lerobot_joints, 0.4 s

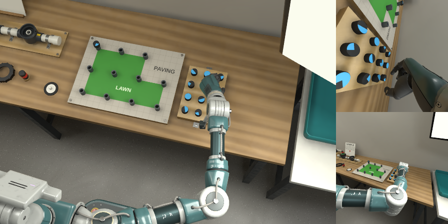R joints 60 61 -62 75 85 -34 -68, 699 -393 95, 59 -35 -73, 51 86 0, 25, tips 15 18 124, 16 73 125, 6 43 74, -10 40 65, -21 39 59. Torso joints 646. Base. Camera 85 -434 1489, 31 14 -94, 24 -97 -6
{"j1.pos": 60.2, "j2.pos": 61.3, "j3.pos": -61.7, "j4.pos": 75.2, "j5.pos": 84.9, "j6.pos": -33.9, "j7.pos": -68.5, "grip.pos": 26, "thumb_x.pos": 15.1, "thumb_y.pos": 18.0, "thumb_z.pos": 124.4, "index_x.pos": 15.7, "index_y.pos": 73.2, "index_z.pos": 125.2, "middle_x.pos": 6.4, "middle_y.pos": 43.5, "middle_z.pos": 73.8, "ring_x.pos": -10.1, "ring_y.pos": 39.9, "ring_z.pos": 65.5, "little_x.pos": -21.0, "little_y.pos": 39.0, "little_z.pos": 59.2, "t1.pos": 646.3, "forward.pos": 0.0, "left.pos": 0.0, "turn_left.pos": 0.0}

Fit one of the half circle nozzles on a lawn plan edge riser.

{"j1.pos": 57.4, "j2.pos": 60.0, "j3.pos": -61.4, "j4.pos": 72.8, "j5.pos": 86.3, "j6.pos": -31.2, "j7.pos": -71.6, "grip.pos": 22, "thumb_x.pos": 15.1, "thumb_y.pos": 21.4, "thumb_z.pos": 123.9, "index_x.pos": 15.6, "index_y.pos": 69.8, "index_z.pos": 124.7, "middle_x.pos": 5.9, "middle_y.pos": 43.5, "middle_z.pos": 74.1, "ring_x.pos": -10.1, "ring_y.pos": 40.9, "ring_z.pos": 65.5, "little_x.pos": -20.7, "little_y.pos": 39.4, "little_z.pos": 59.4, "t1.pos": 646.3, "forward.pos": -0.1, "left.pos": -0.2, "turn_left.pos": 0.0}
